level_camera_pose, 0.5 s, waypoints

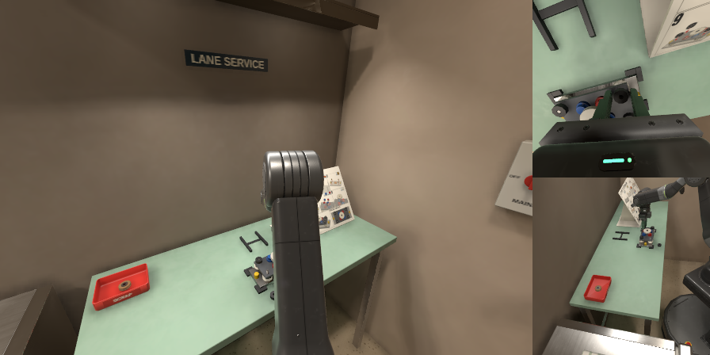R 79 546 671, 0 100 0, 94 0 34, 33. Base. Camera 606, 0 35 94, 100 0 0
R520636418500600500594500534033 B500500500

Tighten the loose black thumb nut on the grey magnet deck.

R520636418500600500503500600033
